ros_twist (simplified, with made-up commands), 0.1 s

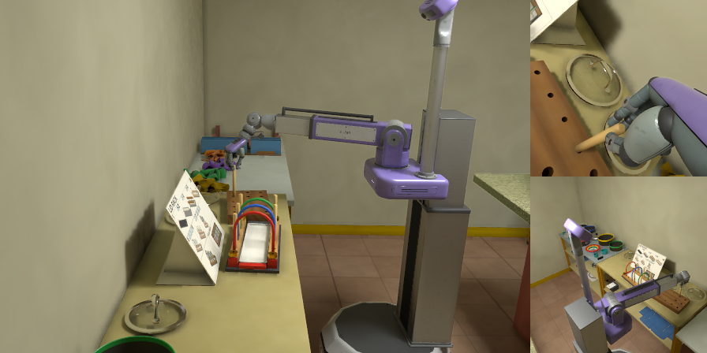R 734 -95 1027, -1 0 -100, 87 49 -1, 7, tips 16 37 121, 23 59 122, 6 60 122, -8 30 73, -17 31 64. Base. Camera 657 2103 1659, -3 -96 -29, -100 2 2

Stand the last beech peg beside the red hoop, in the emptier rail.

twist: {linear: {x: -0.036, y: 0.151, z: 0.129}, angular: {x: 0.03, y: -0.04, z: -0.04}}
gripper: {position: 0.000}
thumb: {thumb_x: 0.000, thumb_y: 0.012, thumb_z: -0.005}
index: {index_x: 0.000, index_y: 0.000, index_z: 0.000}
middle: {middle_x: 0.000, middle_y: 0.000, middle_z: 0.000}
ring: {ring_x: 0.001, ring_y: -0.006, ring_z: -0.020}
little: {little_x: 0.003, little_y: -0.001, little_z: -0.013}
cmd_vel: {linear: {x: 0.000, y: 0.000}, angular: {z: 0.00}}
